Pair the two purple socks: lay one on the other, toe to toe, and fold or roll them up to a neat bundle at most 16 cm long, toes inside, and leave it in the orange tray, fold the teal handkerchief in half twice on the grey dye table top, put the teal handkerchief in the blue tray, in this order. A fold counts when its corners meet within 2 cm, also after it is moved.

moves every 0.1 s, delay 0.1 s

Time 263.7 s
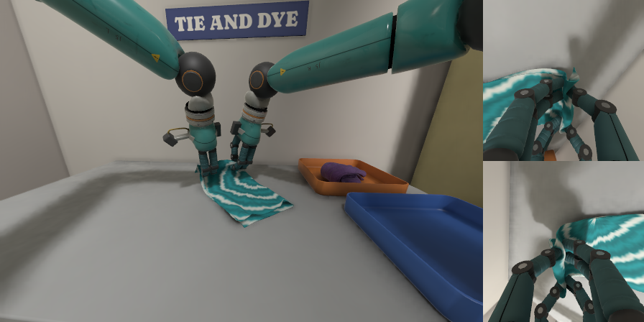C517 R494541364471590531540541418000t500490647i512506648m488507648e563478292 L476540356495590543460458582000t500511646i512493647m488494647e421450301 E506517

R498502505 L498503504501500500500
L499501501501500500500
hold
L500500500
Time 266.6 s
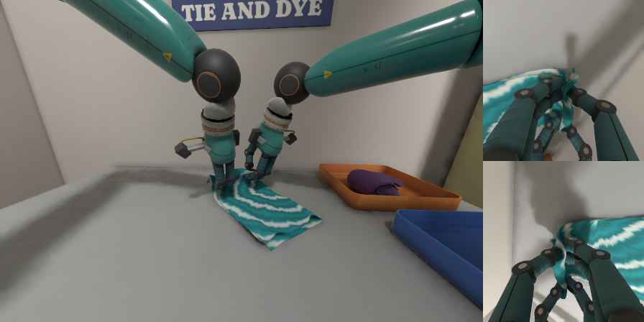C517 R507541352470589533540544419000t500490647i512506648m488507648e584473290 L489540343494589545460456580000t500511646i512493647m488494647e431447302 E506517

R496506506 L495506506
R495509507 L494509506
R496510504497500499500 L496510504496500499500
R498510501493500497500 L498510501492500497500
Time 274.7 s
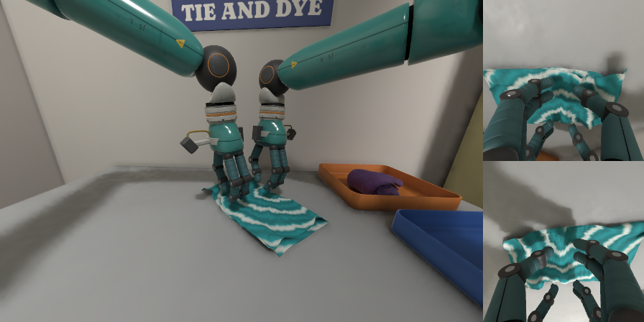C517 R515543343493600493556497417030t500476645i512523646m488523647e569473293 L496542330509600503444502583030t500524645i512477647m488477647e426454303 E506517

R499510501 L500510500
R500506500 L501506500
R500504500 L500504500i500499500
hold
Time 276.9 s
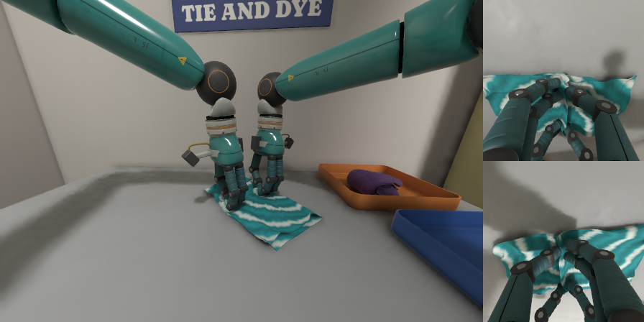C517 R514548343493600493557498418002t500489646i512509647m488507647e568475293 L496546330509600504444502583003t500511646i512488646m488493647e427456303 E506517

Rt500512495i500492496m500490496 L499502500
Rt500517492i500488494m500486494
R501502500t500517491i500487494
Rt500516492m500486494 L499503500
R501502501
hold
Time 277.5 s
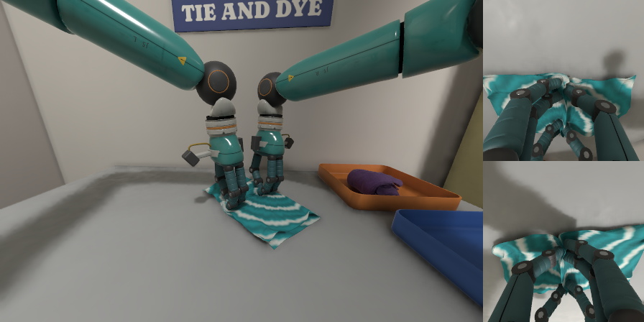C517 R514548343493600493557498418000t500492645i512507646m488505647e568475293 L496546330509599504444502583001t500509645i512489646m488493647e427456303 E506517

hold
R501498500500499500500 L499499500500499501500
R501494500 L499494500
R501486500501499500500 L500487499500499501500
R501479499 L501479498501499501500
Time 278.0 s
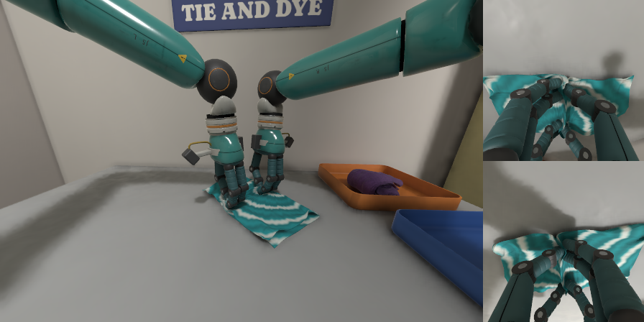C517 R514546343493599493557498418000t500492645i512506646m488505647e569475293 L496545330509600504443502582000t500509645i512490646m488493647e427455303 E506517

R501474498501499501500 L501474498501499501500
R501471499501499501500 L501472499501499501500
R500468500501500501500 L500468501501499501500
R499465501 L499465502
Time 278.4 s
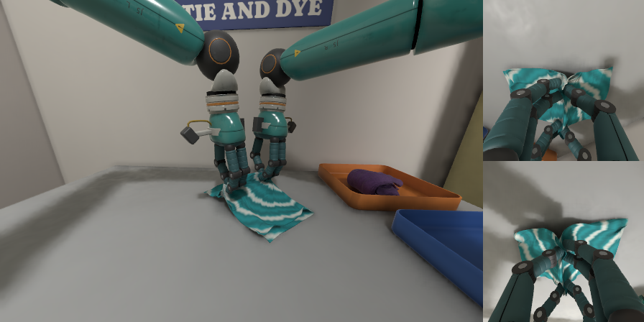C517 R515536342492600494559500419000t500493645i512506646m488505647e572469293 L496535329507600506442500581000t500509645i512490647m488493647e426449302 E506517

R499464501501500500500 L499464502501500501500
R498464502 L499464502
R499465502501500501500 L499465502
R499468502 L499468502501500501500e498482493
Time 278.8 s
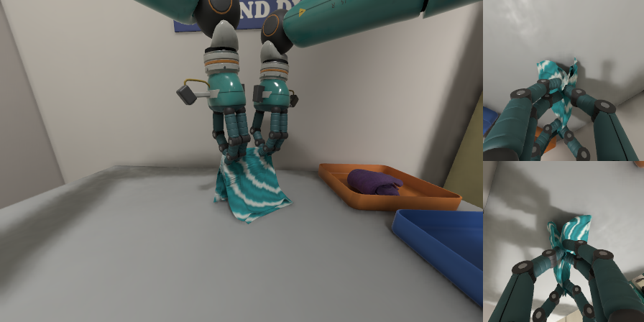C517 R514520343492600496558502419000t500493645i512506646m488505647e572460293 L496519330506600507442498581000t500509645i512490646m488493647e425441299 E506517

R499476501 L499476501e500484495
R499485500 L499485501
R499494500 L499493501
hold
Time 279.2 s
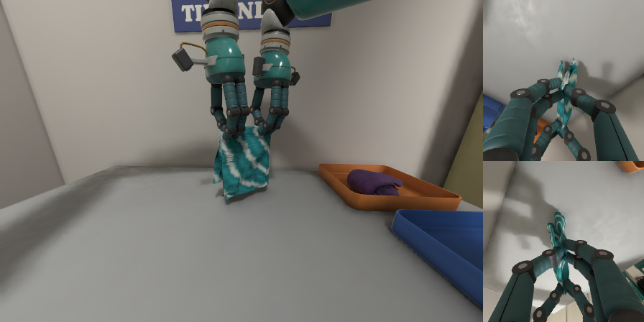C517 R514509344491600497558503419000t500493645i512506646m488505647e571455292 L495508331505600508442496581000t500509645i512490646m488493647e424436297 E506517

R500500500
R500500500501500500500
hold
hold
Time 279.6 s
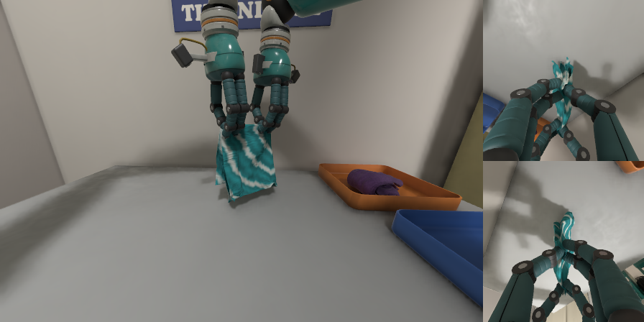C517 R513509344491600497558503419000t500493645i512506646m488505647e571455292 L495507331505600508442496581000t500509645i512490646m488493647e424435297 E506517

hold
hold
hold
hold
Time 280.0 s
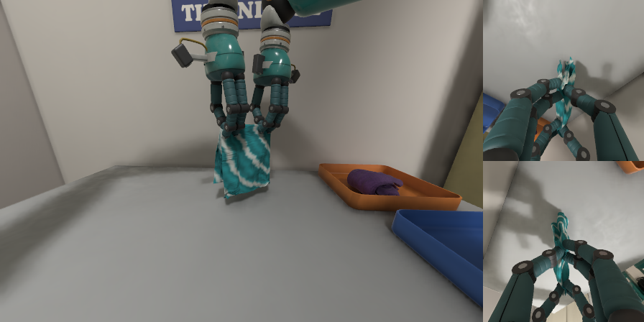C517 R513509344491600498558503419000t500493645i512506646m488505647e572455292 L495507331505600508442496581000t500509645i512490646m488493647e424435297 E506517

hold
hold
hold
hold
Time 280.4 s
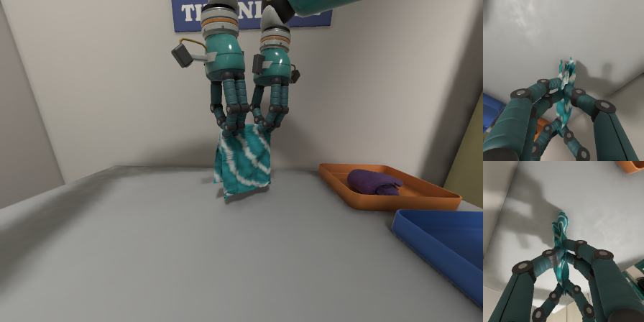C517 R513509344491600498558503419000t500493645i512506646m488505647e571455292 L495507331505600508442496581000t500509645i512490646m488493647e424435297 E506517

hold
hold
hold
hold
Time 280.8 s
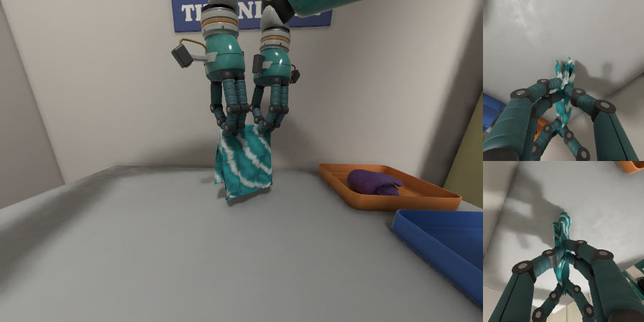C517 R513509344491600498558503419000t500493645i512506646m488505647e571455292 L495507331505600508442496581000t500509645i512490646m488493647e424435297 E506517

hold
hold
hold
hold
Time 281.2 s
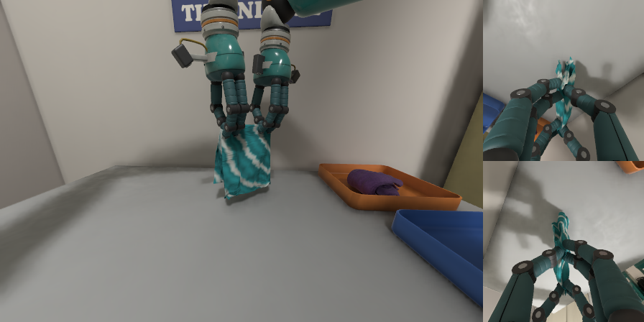C517 R513509344491600498558503419000t500493645i512506646m488505647e571455292 L495507331505600508442496581000t500509645i512490646m488493647e424435297 E506517

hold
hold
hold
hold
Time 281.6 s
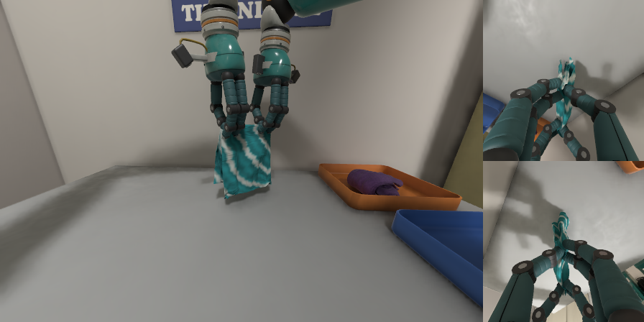C517 R513509344491600498558503419000t500493645i512506646m488505647e571455292 L495507331505600508442496581000t500509645i512490646m488493647e424435297 E506517

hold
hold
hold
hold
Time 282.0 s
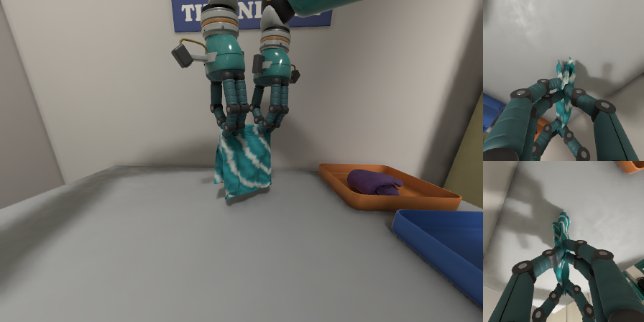C517 R513509344491600498558503419000t500493645i512506646m488505647e571455292 L495507331505600508442496581000t500509645i512490646m488493647e424435297 E506517

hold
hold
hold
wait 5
R501503500499500500500 L501503499
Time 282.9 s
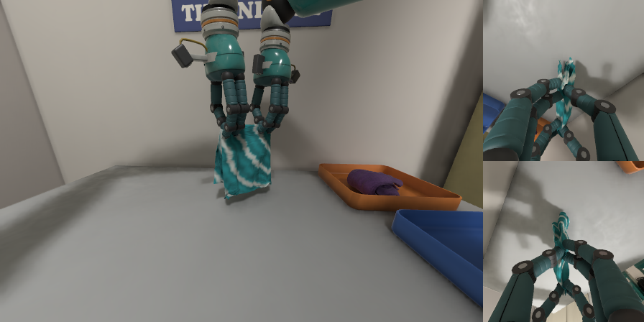C517 R513509344491600498558503419000t500493645i512506646m488505647e571455292 L495507331505600508442496581000t500509645i512490646m488493647e424435297 E506517

R502506499 L502507498499500499500
R503511496498500500500 L503511496498500498500
R504514494498500499500 L505513494498500498500
R505514492497500499500 L506514492498500498500
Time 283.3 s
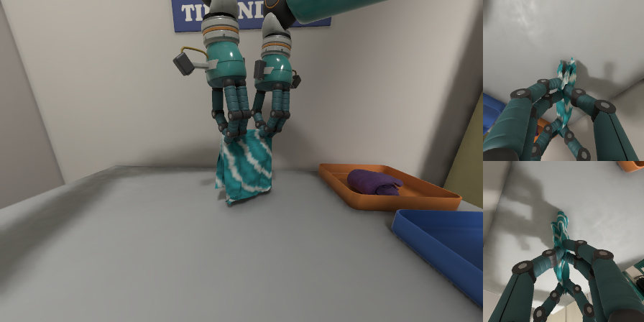C517 R514512342491599495558501419000t500493645i512506646m488505647e572456292 L496511330507600506442499581000t500509645i512490647m488493647e424437297 E506517

R507512490497500499500 L508513490498500498500
R509511488498500499500 L508511488498500499500
R509511488499500499500 L509510487498500499500
R509510487499500499500 L509509487
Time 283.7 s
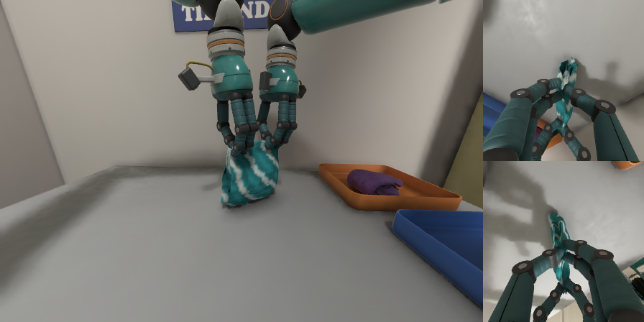C517 R518517338493599492558498419000t500493645i512506646m488505647e576459292 L500516325509600503442503581000t500509645i512490647m488493647e425440299 E506517

R509510487498500499500 L509509487499500499500
R509509488 L509509488499500499500
R508508489499500499500 L508509489
R506507492 L506507491
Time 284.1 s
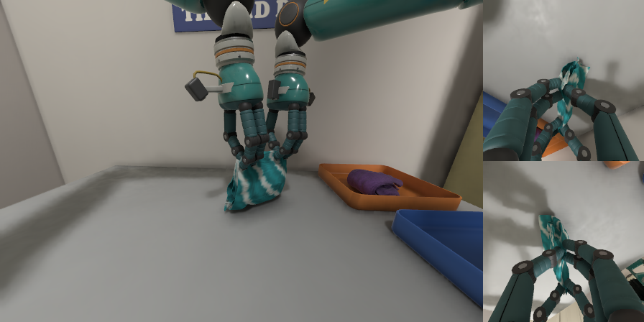C517 R522522332494599490558496419000t500493645i512506646m488505647e582460290 L504520319510599502442505581000t500509645i512490647m488493647e427441300 E506517

R504505495 L504504495
L502502498499500499500
R500500499 L500501499
L499500500500500500500
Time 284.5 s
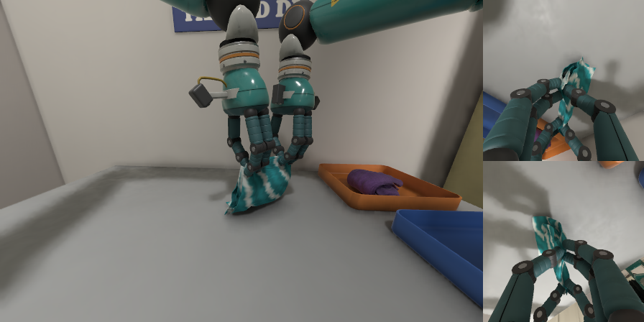C517 R523523330495599490558495419000t500493645i512506646m488505647e585461290 L505522317511599501442506581000t500509645i512490647m488493647e429442300 E506517

hold
R500499501 L500499500
R500495501 L500495500
R498489502501499501500 L499489501501499501500
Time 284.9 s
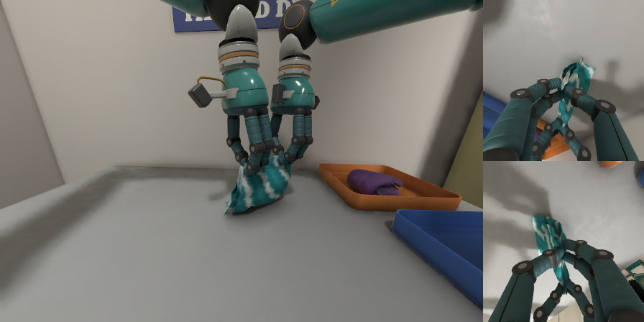C517 R523523330495599490558495419000t500493645i512506646m488505647e585461290 L505522317511599501442505581000t500509645i512490647m488493647e429442300 E506517

R497480504502498501500 L498480503502498502500
R497474504502497501500 L498473503502497502500
R495472504502495501500 L498472502502495502500
R494476503502493501500 L499476499502492502500
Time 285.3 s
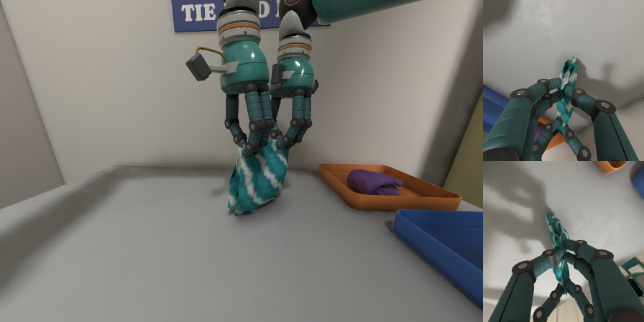C517 R522514332493599492561498421000t500493645i512506646m488505647e584457289 L504512318508600504439502579000t500509645i512490647m488493647e428437298 E506517

R492483500501488501500 L501483495501488501500
R491491497501484501500 L502490492500485501500
R490496495501483500500 L502495489500483501500e504488495
R490497495500482500500 L502497488500482500500e505488495
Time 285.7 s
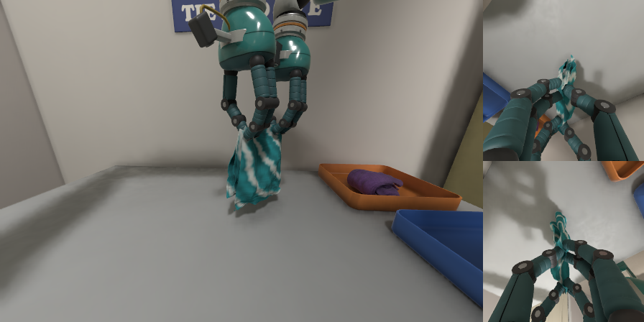C517 R518508332493600493575500434000t500493645i512506646m488505647e581454290 L504506316506600507425500566000t500508645i512490647m488493647e429432296 E506517

R490497495500481500500 L503498488500481500500
R490497495500481500500 L503498488500481500500
R491499495500482500500 L502498488500482500500
R491498495500482500500 L502497488500482500500
